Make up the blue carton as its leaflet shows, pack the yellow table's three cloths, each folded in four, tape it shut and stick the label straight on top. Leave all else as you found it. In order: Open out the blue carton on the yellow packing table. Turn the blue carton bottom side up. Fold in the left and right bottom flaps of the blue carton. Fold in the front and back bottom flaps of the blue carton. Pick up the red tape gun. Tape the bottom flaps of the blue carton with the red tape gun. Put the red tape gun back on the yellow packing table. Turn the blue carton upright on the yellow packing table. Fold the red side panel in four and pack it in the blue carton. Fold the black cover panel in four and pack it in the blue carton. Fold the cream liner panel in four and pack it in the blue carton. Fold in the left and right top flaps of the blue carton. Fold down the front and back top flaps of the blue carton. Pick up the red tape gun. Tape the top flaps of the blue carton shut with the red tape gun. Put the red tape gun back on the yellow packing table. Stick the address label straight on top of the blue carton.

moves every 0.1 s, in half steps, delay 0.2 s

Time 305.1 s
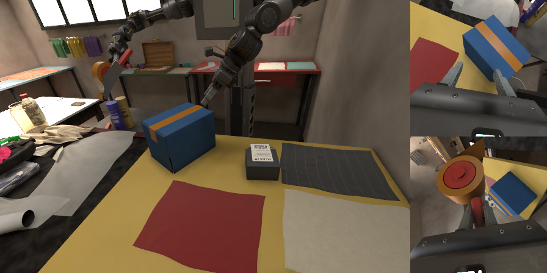C533 R389550490524539411528585544022e383505613 L502566405437578507510499600070e596486430

B539503576
B538503574
B536502568
B532502561
B527502552
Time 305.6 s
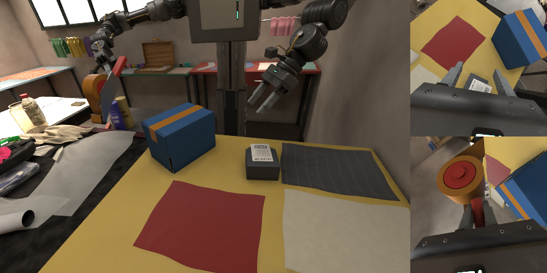C533 R411550429549539422513585551022e370505550 L544567381438577489481499598070e625486432

B521501541
R499494509 L498496506 B515501528
B508501515
R494496508 L494496505
hold
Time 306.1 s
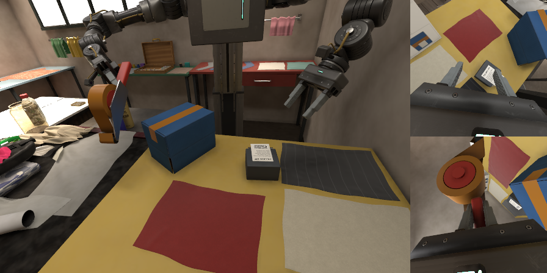C533 R424550408557539428508585552022e370505518 L562567375439577482470499595070e638486435

hold
hold
R504496498
hold
hold
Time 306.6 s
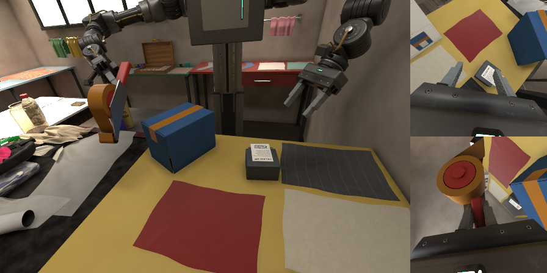C533 R424550409557539428508585552022e369505519 L561566375440578482470499595070e638486435

L500498503
hold
hold
R502498501 B500500500
R502506501e500508500 L503508500e500508500
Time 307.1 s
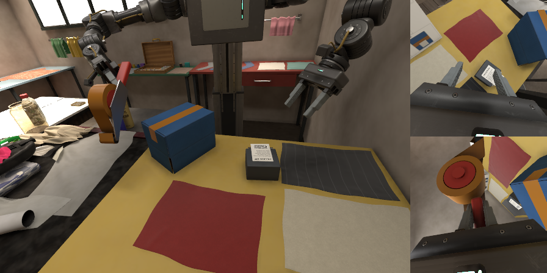C533 R424550409557539428508585552022e369505519 L561566376440578482470499595070e638486435

R502520501e500522500 L502522501e500522500
R500534500e500536500 L500536503e500538500
R500546500e500544500 L499548502e498546499
R500552500e500550500 L500554500e498550499
R502552501e500552500 L500554500e498552499
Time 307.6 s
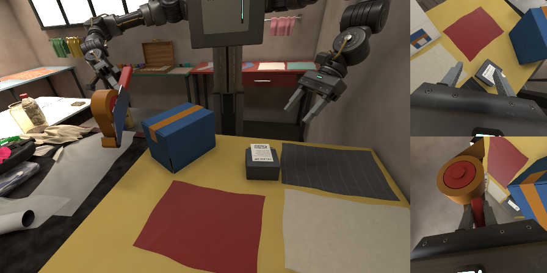C533 R424557409557539428508585552022e370511518 L561573376440577482470499595070e638492435

R502546501e500550500 L500548500e500550500
R500542503e499548502 L502544501e500548500
R500542503e499548502 L502544501e502546501
R499544502e500548500 L502546501e500548500
R500544500e500548500 L502548501e500548500
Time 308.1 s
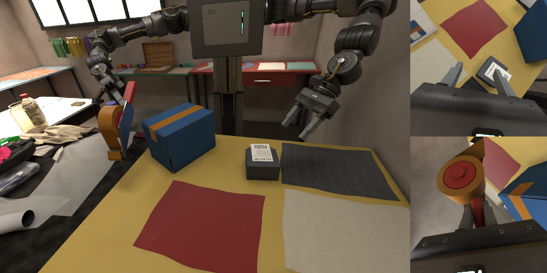C533 R424570409557539428508585552022e370524518 L561586375440577482470499595070e638505435

R500544500e500548500 L500546500e500546500
R502540501e499546502 L500544500e500546500
R500532503e498544503 L500534503e502540501
R500518503e499530502 L502520501e503526500
Re500514500
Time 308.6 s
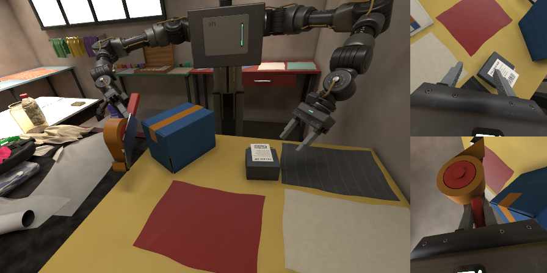C533 R424581409557539428508585552022e369536519 L561598375440577482470499595070e638517435

hold
hold
hold
R500504490499496509500
R498510482498492516500
R499510477499488519500
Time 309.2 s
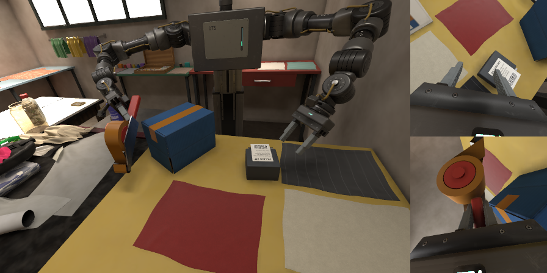C533 R424583409557539428507585552022e370537518 L561599375440577482470499595070e638518435

R499512477499488519500
R499510477499490519500
R498512479499490519500
R496510478498490520500
R496510478498488520500
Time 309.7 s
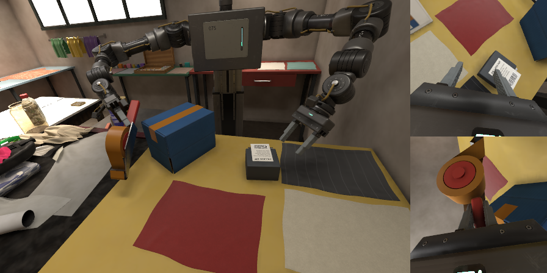C533 R423587402556550434486584553022e372538509 L561599375440578482470499595070e638518435

R496510478500490520500
R498510479499490519500
R498510479499490519500
R496510478499488519500
R497508476499488519500
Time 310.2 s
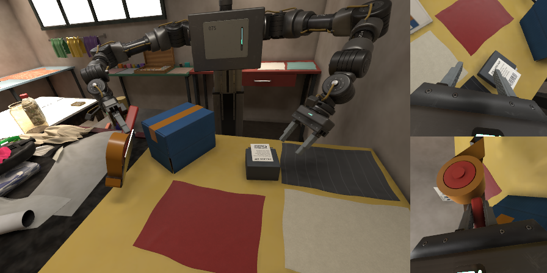C533 R423590397553559440468580551022e375537499 L561599375440578482469499595070e638518435

R496510478499490522500
R496512478499490522500
R496508478499488519500
R496510478499490519500
R496510478499490519500
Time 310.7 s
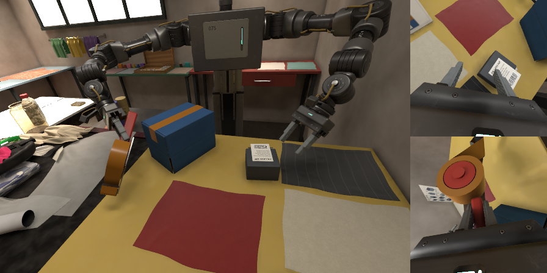C533 R422593391548569446450572548022e379535489 L561599375440578482469499595070e638518435

R496510478499490519500
R496508478499488519500
R495510479498490520500
R495512479498490520500
R495514479496490519500
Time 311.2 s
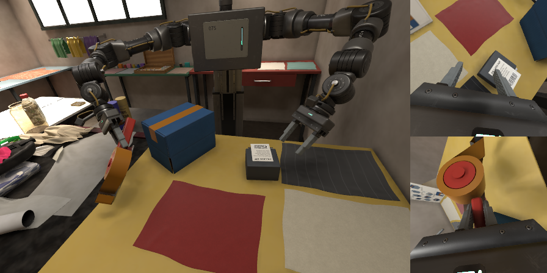C533 R421597385541577451434562543022e385532479 L561599375440578482469499595070e638518435

R494516481496492519500
R494520484495492521500
R494520484493492520500
R493520485493492520500
R494520484493494520500
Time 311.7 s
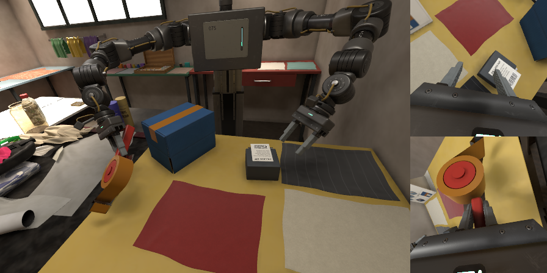C533 R419602380530583453421549536022e390532473 L561599375440578482470499595070e638518435

R494520484493494520500
R494520484493492520500
R494520484493492520500
R494520484493492520500
R494520484494494518500
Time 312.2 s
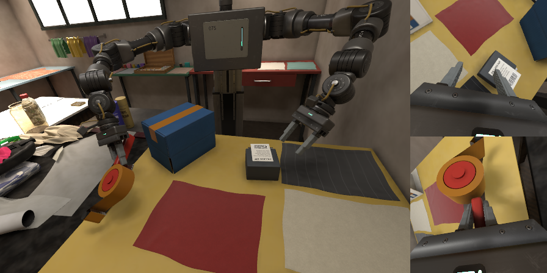C533 R418608376518585451411536529022e394533468 L561599375440578482470499595070e638518435

R493520485496494519500
R494518484493492520500
R494518484493492520500
R494520484493492520500
R494520484495492521500
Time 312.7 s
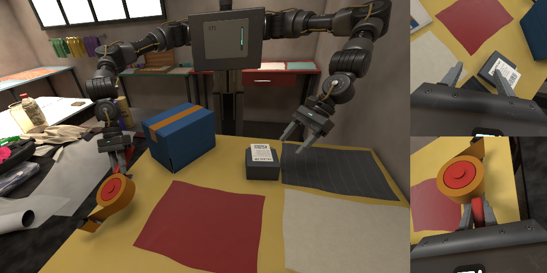C533 R416614371507585449404520521022e399535464 L561599375440578482470499595070e638518435

R493522483495492521500
R494524481492494519500
R493530475485496514500
R491532471480498510500
R488538469478500506500
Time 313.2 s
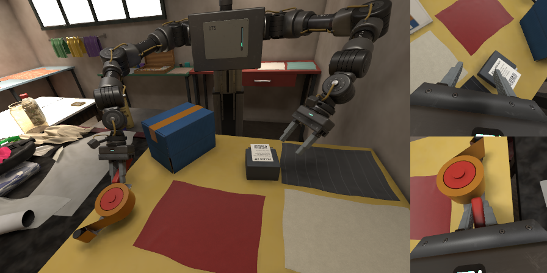C533 R414621366495583445401504515022e405539460 L561599375440577482469499595070e638518435

R489540467477500505500
R487542466477500505500
R491536469477500505500
R494522481485500504500
hold
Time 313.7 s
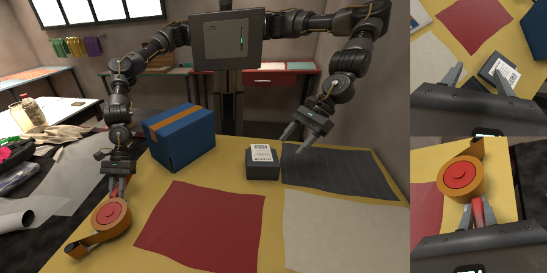C533 R411632357491572431401501514022e411552460 L561599375440578482469499595070e638518435

L500498503
hold
hold
R500496500
hold
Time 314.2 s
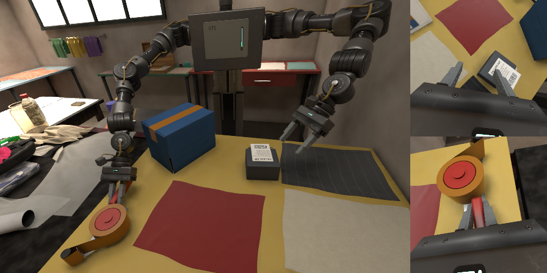C533 R411634356490569429401500514022e412553460 L561599375440578482470499595070e638518435

R499494502
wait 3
R500498500496500499500
R501502498
R500504500494500501500
R500504500
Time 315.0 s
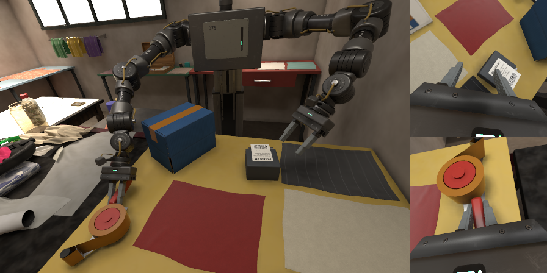C533 R411634356490569428401500514022e412554460 L561599375440577482470499595070e638518435

R500502500
R501502498496500499500
R501502498
R500504500
hold
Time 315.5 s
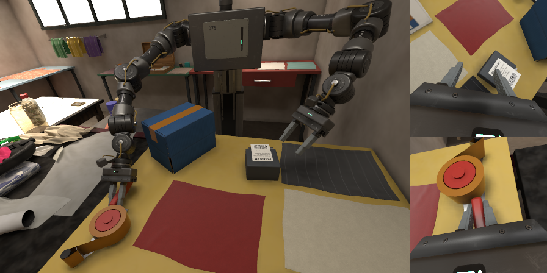C533 R411636355490567427401500514022e413556460 L561599375440577482470499595070e638518435

R500498503497500500500
hold
hold
hold
R500498500
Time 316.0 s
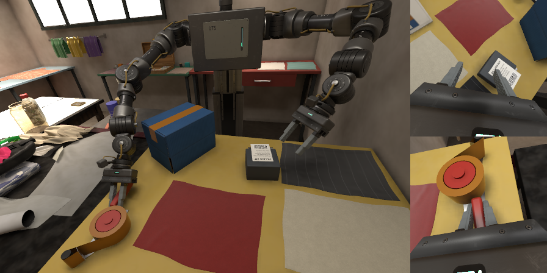C533 R410636356490567427401500514022e413556460 L561599375440577482470499595070e638518435

R501500498
hold
hold
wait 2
R500500500500500500524
hold
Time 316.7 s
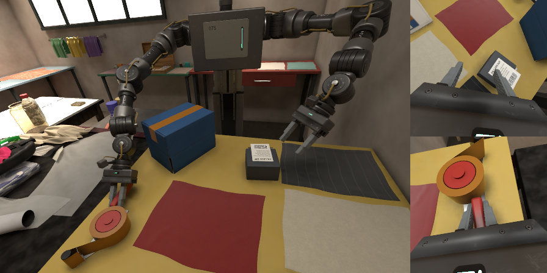C533 R411637355490567426401500514022e413556460 L561599375440577482470499595070e638518435

hold
hold
hold
hold
hold
hold
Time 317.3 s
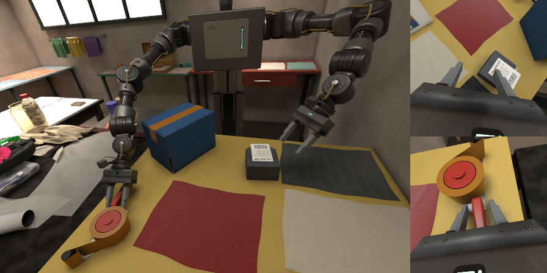C533 R411637355490567426401500514046e414556460 L561599376440577482470499595070e638518435

R499498502
R500488503
R500474503
R502466501e480470503
R500466503e480468503
R501464508
R501466516
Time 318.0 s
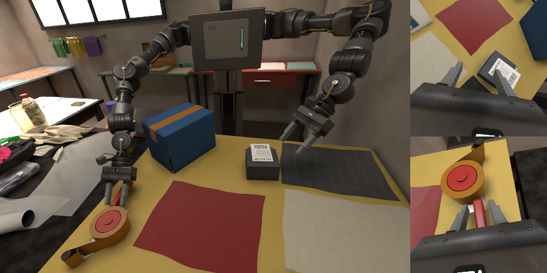C533 R411632356490567426401500514046e410551461 L561599376440577482470499595070e638518435

R502464518
R502462518
R502462518
R500466517
R502478511
